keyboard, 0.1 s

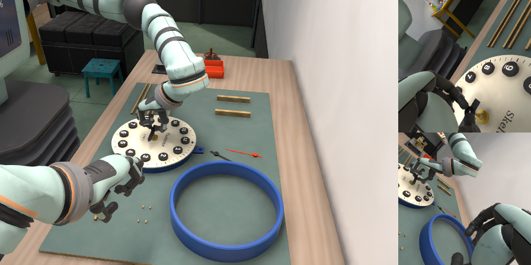R -96 348 302, 18 95 25, 55 -31 78, 17, tips 14 18 90, 14 60 92, 5 37 62. L -103 461 615, -2 100 -2, 92 1 -40, 3, tips 15 -27 90, 16 -48 91, 5 -38 53. Base. Camera 520, 2 60 80, 100 -3 0

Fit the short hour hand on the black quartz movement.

R> x1 L> a1 f1 k1 x3
